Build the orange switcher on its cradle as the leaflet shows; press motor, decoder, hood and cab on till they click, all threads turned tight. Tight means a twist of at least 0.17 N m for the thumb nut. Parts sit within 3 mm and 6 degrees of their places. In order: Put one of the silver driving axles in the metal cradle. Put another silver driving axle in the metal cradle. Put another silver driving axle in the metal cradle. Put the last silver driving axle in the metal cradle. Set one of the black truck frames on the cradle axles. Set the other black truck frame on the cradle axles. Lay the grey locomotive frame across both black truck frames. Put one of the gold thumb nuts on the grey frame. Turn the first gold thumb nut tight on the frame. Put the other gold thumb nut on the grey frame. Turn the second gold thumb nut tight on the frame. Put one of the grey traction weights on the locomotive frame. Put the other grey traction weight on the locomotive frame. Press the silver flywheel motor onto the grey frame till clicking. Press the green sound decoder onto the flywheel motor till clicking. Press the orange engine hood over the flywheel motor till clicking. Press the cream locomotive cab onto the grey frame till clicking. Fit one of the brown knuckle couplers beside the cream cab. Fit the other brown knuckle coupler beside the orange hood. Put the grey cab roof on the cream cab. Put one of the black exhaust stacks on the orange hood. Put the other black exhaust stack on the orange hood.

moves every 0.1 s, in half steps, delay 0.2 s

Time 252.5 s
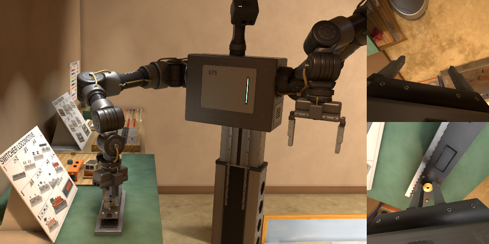C512 R451639545500600500574500568023e425546594 L596569497500600500589500454110e647474525

R500500500500622500500
R500500500500624500500e499520506
R500500500500616500510
R500500500500578500509
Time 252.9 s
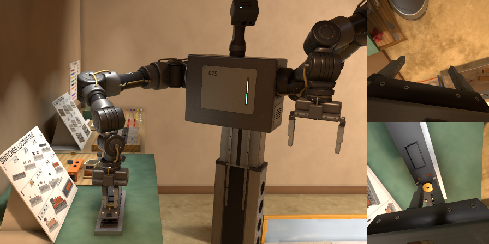C512 R451639545500600500599500488023e424547594 L596569497500600500589500454110e647474526

hold
hold
hold
hold
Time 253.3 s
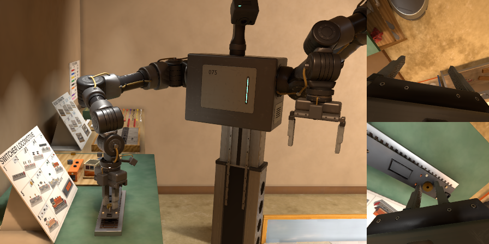C512 R451639545500600500578500437032e424550594 L596569497500600500589500454110e647474525

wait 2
R500500500500452500500
R500500500500404500500e501480494
R500500500500378500500
R500500500500376500500
